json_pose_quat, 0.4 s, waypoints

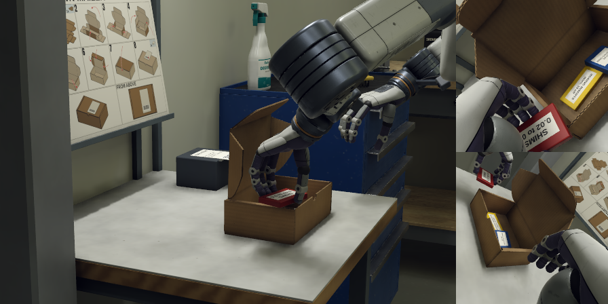R 320 -198 146, 21 23 -95, 63 72 31, 61, tips 15 9 125, 21 85 126, 4 84 125, -12 85 122, -27 87 110. L 383 155 109, 2 -1 -100, -95 30 -3, 45, tips 15 -13 125, 21 -74 126, 4 -74 126, -13 -74 122, -28 -70 109. Base. Camera -64 1410 477, 40 -89 -22, -91 -41 1
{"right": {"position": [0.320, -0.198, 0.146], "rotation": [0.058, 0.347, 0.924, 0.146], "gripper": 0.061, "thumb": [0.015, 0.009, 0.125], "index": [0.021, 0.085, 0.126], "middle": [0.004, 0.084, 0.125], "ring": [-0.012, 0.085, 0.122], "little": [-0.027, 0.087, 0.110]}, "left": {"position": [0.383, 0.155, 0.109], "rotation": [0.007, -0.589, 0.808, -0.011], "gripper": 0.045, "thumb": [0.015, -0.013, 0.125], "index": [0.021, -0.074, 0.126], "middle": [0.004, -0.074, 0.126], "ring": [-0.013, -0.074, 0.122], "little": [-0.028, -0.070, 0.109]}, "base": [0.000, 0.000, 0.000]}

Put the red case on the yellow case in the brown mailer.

{"left": {"position": [0.407, 0.073, 0.101], "rotation": [0.009, -0.698, 0.716, -0.008], "gripper": 0.031, "thumb": [0.015, -0.027, 0.123], "index": [0.021, -0.067, 0.125], "middle": [0.004, -0.071, 0.125], "ring": [-0.013, -0.073, 0.121]}}
